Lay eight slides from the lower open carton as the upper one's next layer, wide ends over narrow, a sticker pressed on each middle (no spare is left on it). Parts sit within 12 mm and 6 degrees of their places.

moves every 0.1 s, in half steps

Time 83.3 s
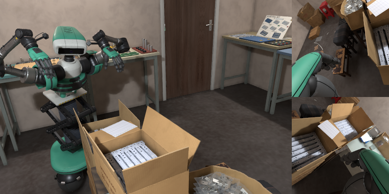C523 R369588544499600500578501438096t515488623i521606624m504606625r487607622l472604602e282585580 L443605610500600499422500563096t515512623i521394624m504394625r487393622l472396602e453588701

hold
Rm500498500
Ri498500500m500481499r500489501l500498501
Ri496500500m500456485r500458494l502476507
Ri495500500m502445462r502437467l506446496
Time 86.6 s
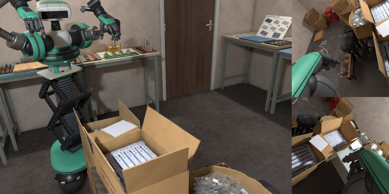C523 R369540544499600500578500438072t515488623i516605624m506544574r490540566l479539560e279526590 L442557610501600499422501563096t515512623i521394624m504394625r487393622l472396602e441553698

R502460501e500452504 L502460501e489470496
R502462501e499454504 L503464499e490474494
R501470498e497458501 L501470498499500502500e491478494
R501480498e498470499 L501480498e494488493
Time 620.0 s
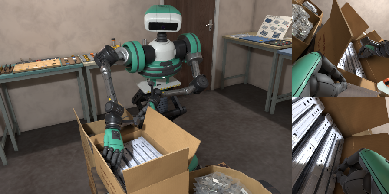C523 R460650433465590474540489409000t519558617i521565628m506544574r490541566l479539560e448570540 L482639504419520445442489581000t515457624i517448625m507455563r490457556l478458551e576635598

R500510500490500494500
Ri500498499
Ri500499500
hold
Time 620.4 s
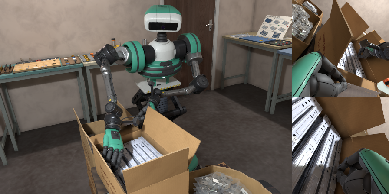C523 R460650433467590471540485410000t519558616i521566628m506544574r490541566l479539560e448569540 L482639504419520445442489581000t515457624i517448625m507455563r490457556l478458551e576635598

Ri500499500
hold
Lt503476489
Ri500499500
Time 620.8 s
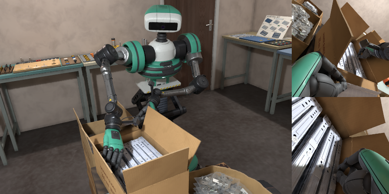C523 R460650433467590471540485410000t519558616i521566628m506544574r490541566l479539560e448569540 L482639504419520445442489581000t515457624i517448625m507455563r490457556l478458551e576635598

hold
hold
R498502499
R498500499498500499500
R497504501491500496500i500499500
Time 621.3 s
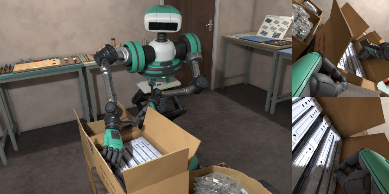C523 R460650433467590470540485410000t519559616i521567628m506544574r490541566l479539560e448569540 L482639503419520445442489581000t515457624i517448625m507455563r490457556l478458551e576635598

R497506503483500493500
R497508503480500492500
R494506500481502493500
R494504498489502496500
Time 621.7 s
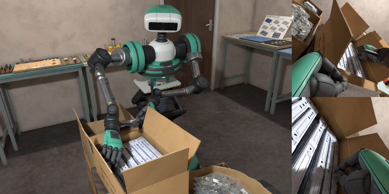C523 R460651433472587459539471413000t519559616i521568628m506544574r490541566l479539560e438575543 L482639504419521445442489581000t515457624i517448625m507455563r490457556l478458551e576635598

hold
R500500500
hold
hold
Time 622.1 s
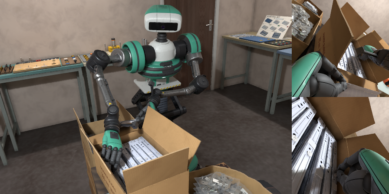C523 R460651432472586457539469413000t519560616i521567628m506544574r490541566l479539560e437576543 L483639503419520445442489581000t515457624i517448625m507455563r490457556l478458551e576635598

hold
hold
R503498499512498503500
R504492500520498508500
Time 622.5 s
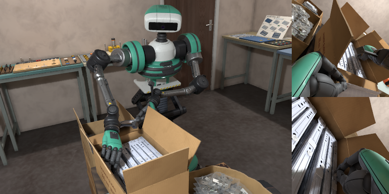C523 R460651433472587460539472412000t519560616i521568629m506544574r490541566l479539560e439574543 L482639504419521445442489581000t515457624i517448625m507455563r490457556l478458551e576635598

R504490500524500510500e583444482
R500486500520502510500e571460485
R501486503518502509500e538480496
R500492511515500506500e506494500
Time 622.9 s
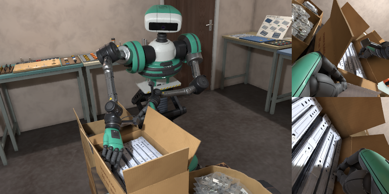C523 R459649433466590472540487409000t519560616i521568629m506544574r490541566l479539560e452566540 L483639503419520445442489581000t515457624i517448625m507455563r490457556l478458551e576635598

R498500514
R496504509500500500500
R499506504494500498500e501494503
R499508502491500496500e481506503
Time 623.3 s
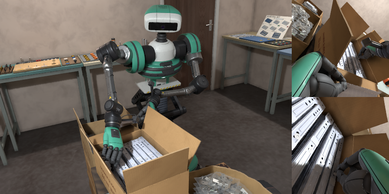C523 R459649435465590474541490409000t519560616i521568629m506544574r490541566l479539560e452565540 L482639503419520445442489581000t515457624i517448625m507455563r490457556l478458551e576635598

R499508502486500492500e458516509
R497508501480500490500
R498510499477500488500
R497510497477502488500
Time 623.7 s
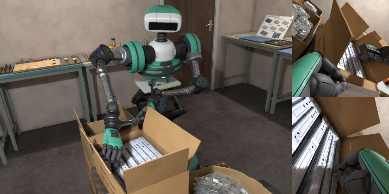C523 R460651435470588463540476412000t519560616i521568629m506544574r490541566l479539560e440571543 L482639504419520445442489581000t515457624i517448625m507455563r490457556l478458551e576635598

R495508496477502488500i500498499
R496508494480500492500
R496506494481500493500i500498500 Lt504476489
R498504495483500493500
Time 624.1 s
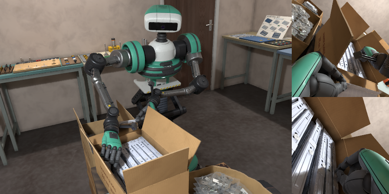C523 R460652433476583450537460416000t519560616i521568628m506544574r490541566l479539560e431581546 L482639503419521445442489581000t515457624i517448625m507455563r490457556l478458551e576635598

R497504497485500494500i500498500e490522504
R499504497489500496500
R498502499
hold
